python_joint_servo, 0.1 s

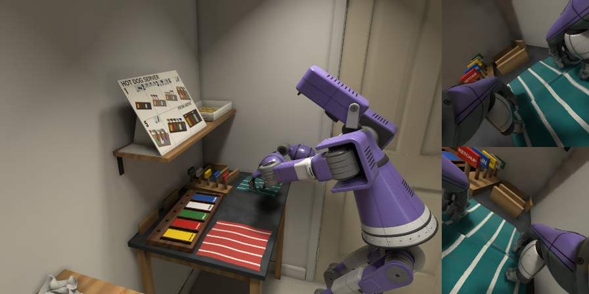R joints 54 31 -18 84 33 -67 4, 600 -272 23, -1 -1 -100, 99 14 -1, 37, tips 15 21 124, 21 73 126, 4 73 126, -13 73 122. L joints 91 -4 -91 68 28 -80 90, 556 -118 26, 0 0 -100, -99 -17 0, 37, tips 15 -22 124, 21 -72 125, 4 -77 126, -12 -75 121. Torso joints 424. Base. Camera -151 1131 792, 58 -74 -34, -79 -61 -2
right.servo_j([0.949, 0.538, -0.313, 1.461, 0.580, -1.162, 0.078])
right.gripper.move(0.037)
right.move_thumb(0.015, 0.021, 0.124)
right.move_index(0.021, 0.073, 0.126)
right.move_middle(0.004, 0.073, 0.126)
right.move_ring(-0.013, 0.073, 0.122)
left.servo_j([1.589, -0.067, -1.582, 1.187, 0.491, -1.391, 1.569])
left.gripper.move(0.037)
left.move_thumb(0.015, -0.022, 0.124)
left.move_index(0.021, -0.072, 0.125)
left.move_middle(0.004, -0.077, 0.126)
left.move_ring(-0.012, -0.075, 0.121)
torso.move(0.424)
base.move(0.000, 0.000, 0.000)

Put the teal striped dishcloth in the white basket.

right.servo_j([0.951, 0.537, -0.314, 1.458, 0.579, -1.160, 0.077])
right.gripper.move(0.038)
right.move_thumb(0.015, 0.020, 0.124)
right.move_ring(-0.012, 0.073, 0.122)
left.servo_j([1.587, -0.069, -1.583, 1.181, 0.489, -1.387, 1.569])
left.gripper.move(0.035)
left.move_thumb(0.015, -0.023, 0.124)
left.move_index(0.021, -0.071, 0.126)
left.move_middle(0.004, -0.074, 0.126)
left.move_ring(-0.012, -0.073, 0.121)
